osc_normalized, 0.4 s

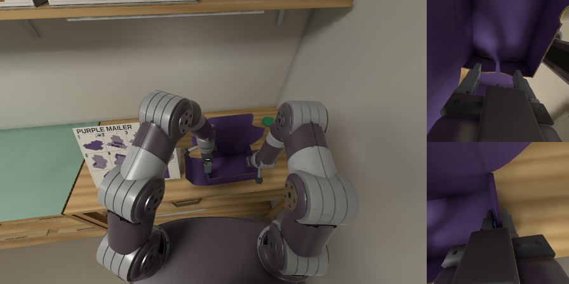R 457 -196 40, 50 0 -87, 14 -99 8, 21. L 417 30 85, 0 0 -100, -99 -13 0, 73. Base. Head 0 52. Camera 14 0 763, 62 0 -79, 0 -100 0

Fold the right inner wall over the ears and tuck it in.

[-0.002, 0.002, -0.015, 0.049, -0.031, 0.005, 0.74, 0.000, -0.002, 0.000, 0.000, 0.000, 0.000, -0.56, 0.000, 0.000, 0.000, 0.000, 0.000]
